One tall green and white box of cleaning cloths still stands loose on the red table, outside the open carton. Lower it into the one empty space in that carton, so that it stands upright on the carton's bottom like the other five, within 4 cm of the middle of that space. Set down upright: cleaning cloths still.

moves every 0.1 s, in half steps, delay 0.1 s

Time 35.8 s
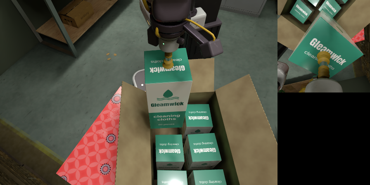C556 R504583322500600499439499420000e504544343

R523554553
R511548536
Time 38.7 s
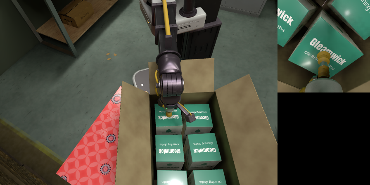C556 R507668331500600500439500420000e508618356

R499532502
R500522500
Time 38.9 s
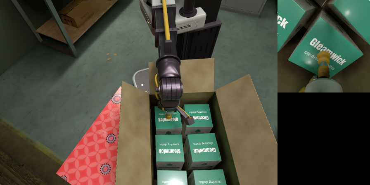C556 R507672332500600500439500420000e508622357

R500512500
R502506501
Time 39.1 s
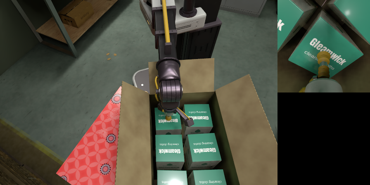C556 R507675331500600500439500420000e508625357

hold
hold
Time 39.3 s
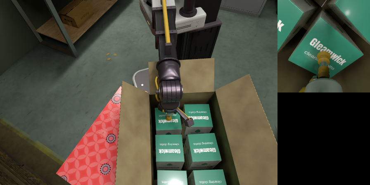C556 R507675332500600500439500420000e508625356

hold
R498502499500500500530
hold
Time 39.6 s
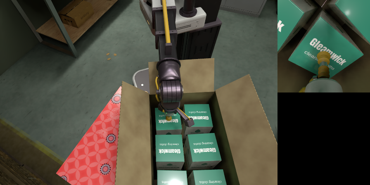C556 R507675332500600500439500420000e508625357

hold
hold
